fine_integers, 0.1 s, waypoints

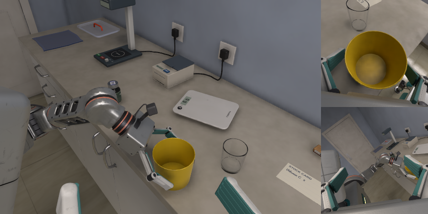R 326 -92 1323, 30 95 -7, 87 -31 -38, 144. L 561 128 965, 46 -61 -65, -80 -60 0, 144. Camera 246 -198 1520, 49 62 -61, 78 -63 -1
32605,-9227,132314,-16022,-7482,-11183,14389,56086,12789,96489,22792,-11450,10564,14400

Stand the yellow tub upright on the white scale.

32596,-9210,132312,-16015,-7486,-11180,14393,56081,12812,96489,22792,-11448,10590,10695
